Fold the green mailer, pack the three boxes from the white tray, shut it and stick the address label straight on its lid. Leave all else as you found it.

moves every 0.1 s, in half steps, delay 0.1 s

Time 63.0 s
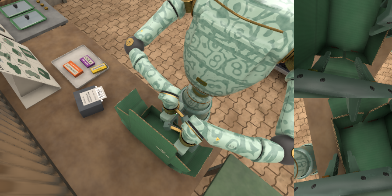C559 R547681323526594478433501426024e496629398 L548673297499600498567502574068e620622283

R497468497500498500500
R493422498
R470406509499512499500
R440418523497534500500
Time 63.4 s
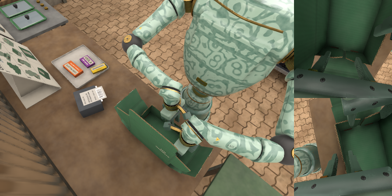C559 R545668324525594476431500428029e492622398 L548673297499600498567502574067e620622283

R416434533496552501500
R406442537494560500500
R401448537494564500500
R398456540494566500494
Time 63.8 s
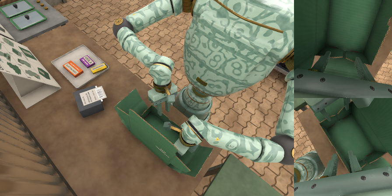C559 R527655332512593464408498462029e481613413 L548673297499600498567502574067e620622283

R394468541494570503500
R389488545496572504492
R386498545495572507500e490488569
R385500546495572507495
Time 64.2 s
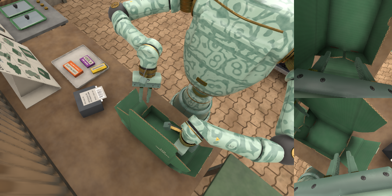C559 R507651341493591459400495507019e477608425 L548673297499600498567502574067e620622283

R385500546495574507500
R386502548495574507500
R399522547498562507500
R416550545502546509500
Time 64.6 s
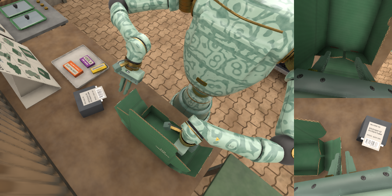C559 R483651351468588466418492557014e477605437 L548673297499600498567502574068e620622283

R446578533504526507500
R474600516503510506506
R510596488492494491500
R546576458477480472510
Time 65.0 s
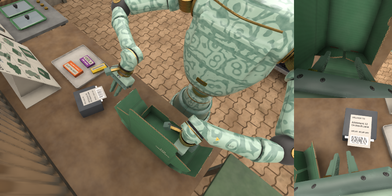C559 R474670356462588471428492568020e479612442 L548673297499600498567502574068e620622283

R556544446470474465500
R549514450470476468515
R541486456476480473500
R539466459481484479515
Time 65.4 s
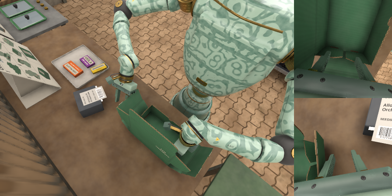C559 R483675347486586452420519556045e481615444 L548673297499600498567502574068e620622283

R543458452485488484500
R552462447489490485508
R562472438492492488500e498508450
R572484428492494491510e503518435
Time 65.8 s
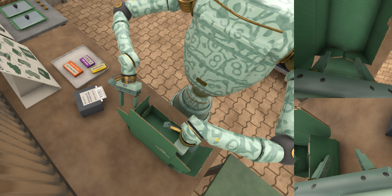C559 R493667338500582443418533547068e480615441 L548673297499600498567502574067e620622283

R562498438495496494500
R543512458497498497503
R525526477501500501500
R515538486504502504490
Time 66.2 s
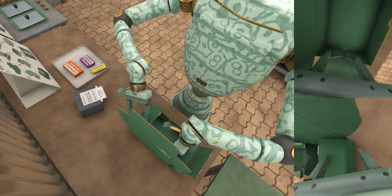C559 R505667327504580440418537544080e481619430 L548673297499600498568502574068e620622283

R512540489509506510500
R509540495514510515494
R507538499516512518500
R504536502518514519491
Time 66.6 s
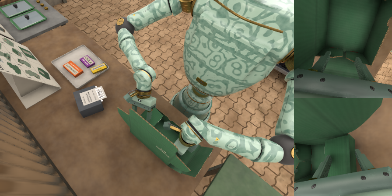C559 R507676325493585447419525552065e485625422 L548673297499600499568502573067e620622284

R501534504517514522500
R498532507516514521490
R494532508516512518500
R493530507514510515490
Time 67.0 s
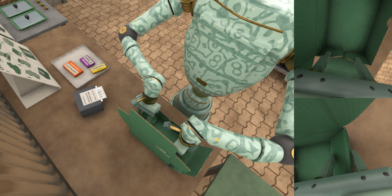C559 R508682327477588457422510561046e488627416 L548673297499600499568502573067e620622284

R493526507509506510500
R491522505505504506493
R491514505
R488508508504500502485
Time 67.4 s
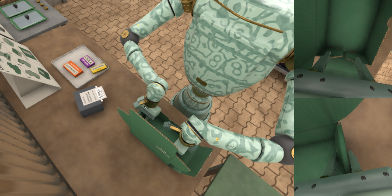C559 R507686328470588463424501565030e490630412 L548673297498600499568502573067e620622284

R485504511
R485504511504500502490
R488502508503500503491
R490500507
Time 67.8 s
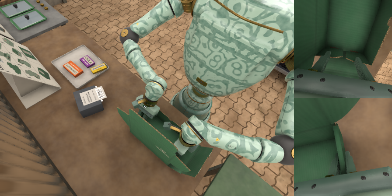C559 R505686330470588464424501565009e489629414 L548673297499600499568502573067e620622283

R494500503501500501497
hold
R494498503
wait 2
R494504503
R494508503
R494516503
R494524503
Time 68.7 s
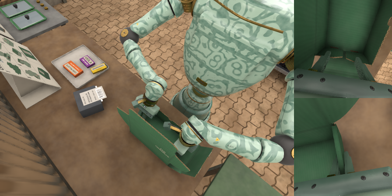C559 R505686330469588464424500566009e490629414 L548673297499600499568502573067e620622284

R494530503
R493536504
R493538504
R493540504503498500509
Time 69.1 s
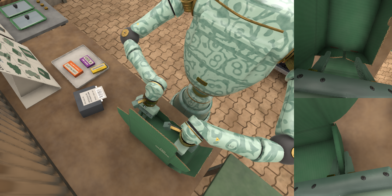C559 R505686330469588464425501566009e490630414 L548673297499600499568502573067e620622284

hold
R492530500501498501510
R492522500499500501506
Re500500503
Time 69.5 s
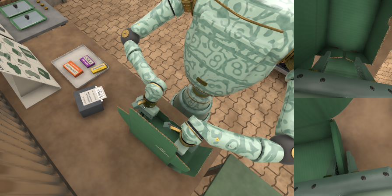C559 R505689330470589466424500565019e490630414 L548673297499600499568501574067e620622284

hold
hold
hold
R492514497497498503492 L513476496501484501497
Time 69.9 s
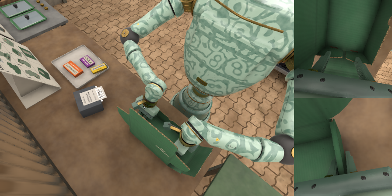C559 R505689330471589466424500565016e490629413 L548673297499600499568501574067e620622284

R492508497 L523436495501466507488
R492506497496500504500 L523414490499448517500
L523418484499434523491
R494506500496500504497 L527432476499426525500
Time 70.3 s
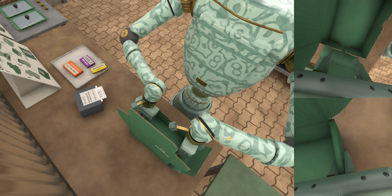C559 R505689330471590466424500565009e490629414 L552662296493600498550505586055e626616279

L530448467496424525490e562478484
L537472458495426524500
L545490448493426522490
R496506498 L551498443492426524500
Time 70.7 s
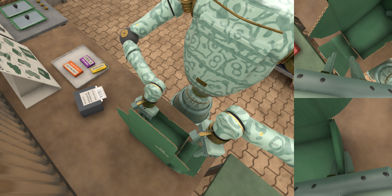C559 R504689330471590466424500565009e489630414 L560651288477596485489512599026e643610275

L552500444492426524489
L552500444492426524500
L553504443492430521497
L553532448490444512500
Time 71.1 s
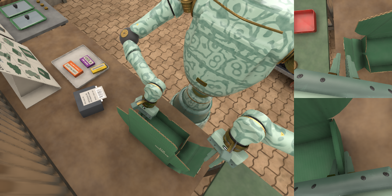C559 R504689330471590466424500565009e489629414 L569651277473591469443511581015e654609276

L547564457490462504500
L531590472493482498500
L510598491499496501508
L475586520514512515500
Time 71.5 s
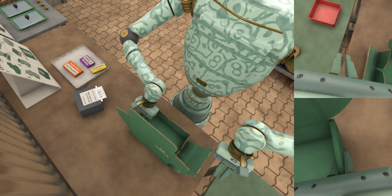C559 R504689330471590466424500565009e489629414 L579666268480587456420512560012e662615280

L446562544526524531510
L440528547530526535500
L447500540527522532515
L452476533520518525500
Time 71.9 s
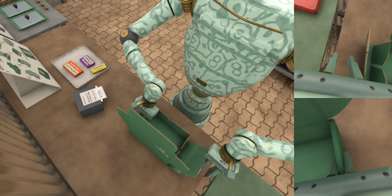C559 R504689330471590466424500565009e489629414 L570676275458587475430486570043e665618282

L453462532516516521515
L446458539513512518500
L436464545512510513508
L424474556509508510500
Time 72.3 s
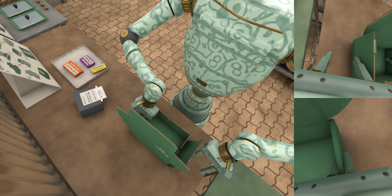C559 R504689330471589466424500565009e489629414 L559669283444582490440468573068e661618281

L421486562507506507511
L437502550
L460516531
L478530517499498499500
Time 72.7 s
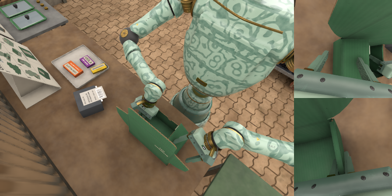C559 R504689330471590466424500566009e489629414 L546666293440580495444463574078e651623281

L487538512495496494492
L493538510489492488500
L497536511485488484486
L500534508485486481500
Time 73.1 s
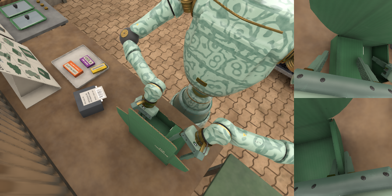C559 R504689330471590466424500566009e489629414 L543673296444582490440468574079e644628283

L503534506484486480477
L504532502482486481500
L509534498482488481489e460512512
L510532496485490481500
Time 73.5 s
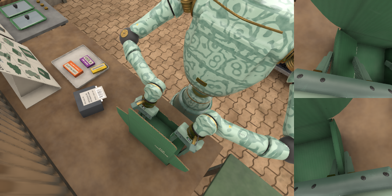C559 R504689330471590466424500566009e490629414 L543680298457587475430485570056e636633287

L512528495489490485489
L509524495492494491500
L509520495495496494493
L509510492
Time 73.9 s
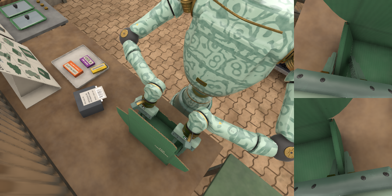C559 R504689330471590466424500565009e489629414 L545686297468588465424499565030e631635289

L513508491500500497490
L515504486500500497490
L515504486499500496490
L512502489497500494490
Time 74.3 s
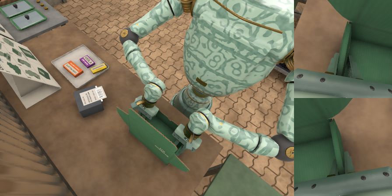C559 R504689330471590466424500565009e489630414 L546686296467588465424497565023e632634288

L507500490497500494491
L505500493
L502500496497500497497
hold
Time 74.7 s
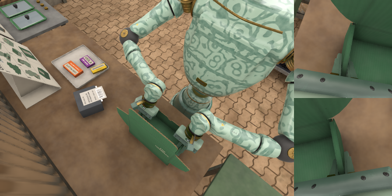C559 R504689330471590466424500565009e489630414 L548686295469588465424499565009e633634288

hold
L502504496
L502508496
L502516496
L502524496
L502532496
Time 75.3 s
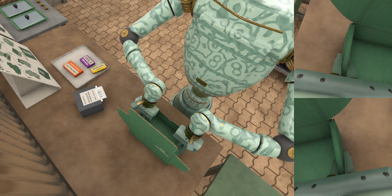C559 R504689330471590466424500565009e489629414 L548686295469588465424499565009e633634288

L502538496
L502538496499500499509
L503540497
L502534496
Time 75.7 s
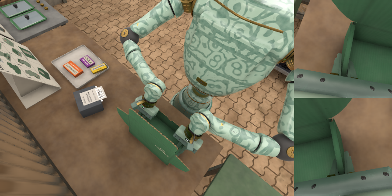C559 R504689330471590466424500565009e490629413 L548687295469588464424499565010e633635289

L500526494497500500510
L499524493496500501506
hold
hold
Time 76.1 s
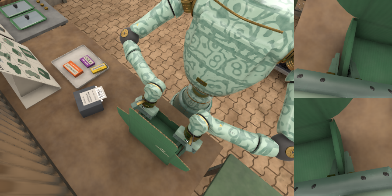C559 R505689330471590466424500565009e489630413 L548689295471589466424500565016e633635289

hold
hold
R496494498496500504517 L498502491496500504510
R496476498496500504519 L498480491496500504512
R496440498 L496442493e498478486
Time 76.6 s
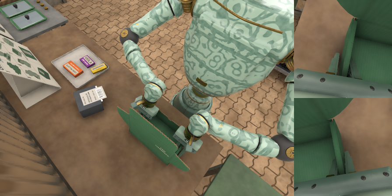C559 R504687330470589466424500565028e489629414 L548687294471589466424500565028e633635288

R500412500 L497406500496500504504e494466479
R500398500 L501394504e490462477
R496404504501498501521 L504396507500500500506e485460478
R482428530504492502500 L509398510e485454475
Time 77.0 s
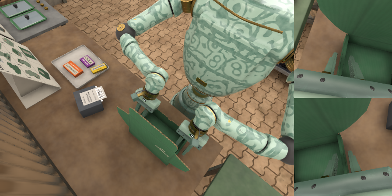C559 R504670330470588464424500565043e486623413 L548670295469588464424500565038e632629285

R466452561508484500516 L522404512501500499505
R451464580513478499500 L548432496509500492500
R441470587516472499505 L572466472516502485504
R427480583520464501500 L585496454521502481500
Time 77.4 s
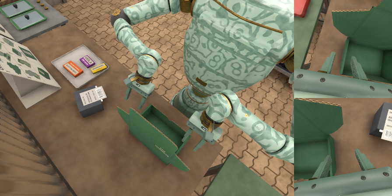C559 R494659346474591467415495552070e478612429 L558653294474592470425500566047e636617278

R412490581524456502500 L590514447522502480503
R397496581528450501500 L589520446523502481500
R393500582528446501500 L583518448522502483500
R392502580530446503500 L552510468513502488500e547492503
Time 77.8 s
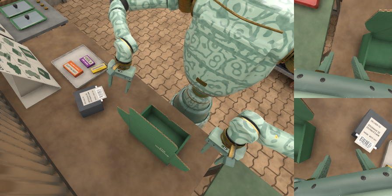C559 R476658360482595476403487523070e477605444 L574656284484597484426499567050e651613277

R389502580530444503500 L519502488
R386500583530444503500
R385500584530444503500 L499500501
R388500582531444504500
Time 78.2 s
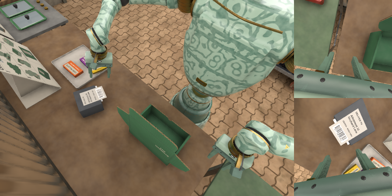C559 R449658380487599493404486474070e478600453 L578657281488598487426500568050e656612277

R390502579530446503500
R391506576527452503500
R394510573524456505500
R401516569521462505500
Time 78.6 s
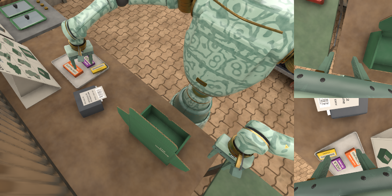C559 R426659396486599507420493440070e478601450 L578657281488598487426500568050e656612277

R408522565517468504500
R413524559514474503500
R424522551513478505500
R453512529510486505500
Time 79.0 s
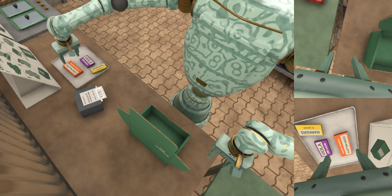C559 R410663408484598514432499426070e477603445 L578657281488598487426500568050e656612277

hold
hold
R501500499
hold
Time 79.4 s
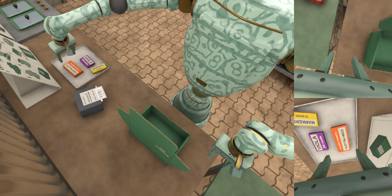C559 R406664411482597516435500424070e477604441 L578657281488598487426500568050e656612277

hold
hold
R501500499
hold
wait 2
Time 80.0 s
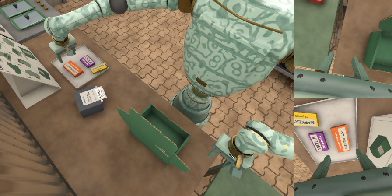C559 R406665410481597516435500424070e477604441 L578657281488598487426500568050e656612277

R498526504
R494554508
R495570507
R497570503
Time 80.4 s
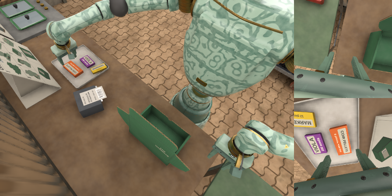C559 R405672411482597516435500424070e477606439 L578657281488598487426500568050e656612277

R501564501499500501500
R501556501
R501544501
R500530500500500500497
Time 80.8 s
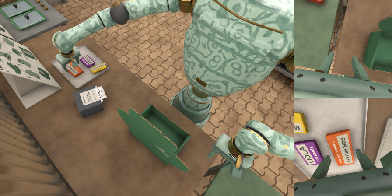C559 R405687411482597515435500424070e479613432 L578657281488598487426500568050e656612277

R500518500
R500510500500500500497
hold
R500502500500500500497
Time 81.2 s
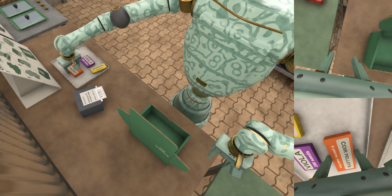C559 R405690412482597516435500424064e479614429 L578657281488598487426500568050e656612277

R500500500
R500498500500500500497
hold
R500500500500500500497
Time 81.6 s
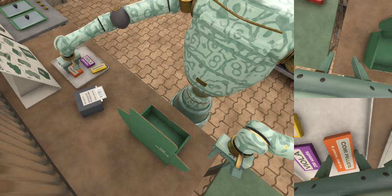C559 R405690412482597516435500424058e479614428 L578657281488598487426500568050e656612277

R500498500
R500496500
R501486501
R501474501
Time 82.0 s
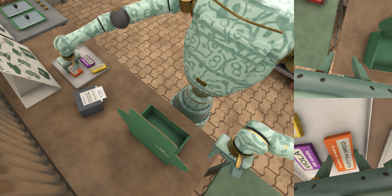C559 R405689411482597516435500424057e479614428 L578657281488598487426500568050e656612277

R501454501e493474536
R501444501
R501460501
R501484499
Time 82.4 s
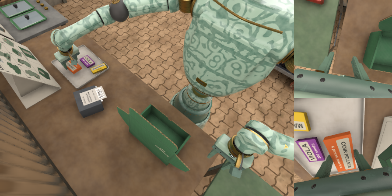C559 R405680412482597516435500424057e478610435 L578657281488598487426500568050e656612277

hold
R500498500
hold
hold
R501498501
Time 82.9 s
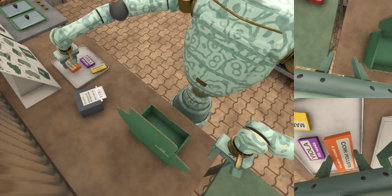C559 R405679411482597516435500424057e477609436 L578657281488598487426500568050e656612277

hold
hold
R501498501
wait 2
R526476484
R552452465
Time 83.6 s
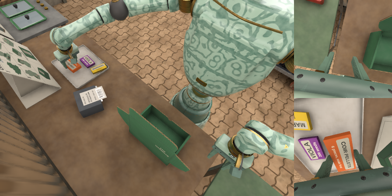C559 R407677410482597516435500424057e477608439 L578657281488598487426500568050e656612277

R568440456
R576440452
R584448444
R592458437
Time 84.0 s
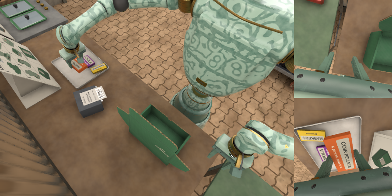C559 R422665400481597515435499424057e478603448 L578657281488598487426500567050e656612277

R601472432
R608482428
R612490427
R615492424
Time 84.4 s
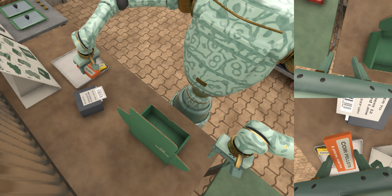C559 R441661387481597515435499424057e477603447 L578657281488598487426500567050e656612277

R617492423
R617492420
R618492419
R619492420
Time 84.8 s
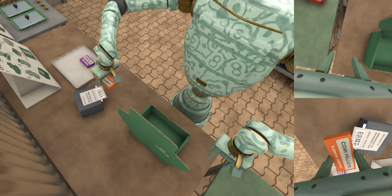C559 R465660371481597515435499424057e476604437 L578657281488598487426500567050e656612277

R618492421
R617492420500502500500
R612496418
R605498417
